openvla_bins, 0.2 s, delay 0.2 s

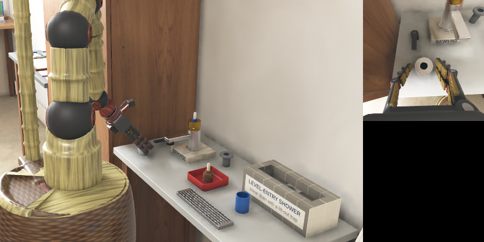R -154 90 1914, 54 61 59, 51 32 -80, 71. Base. Camera 810, 3 -93 -36

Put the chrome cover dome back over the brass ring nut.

128 128 128 128 128 128 89 128 128 128
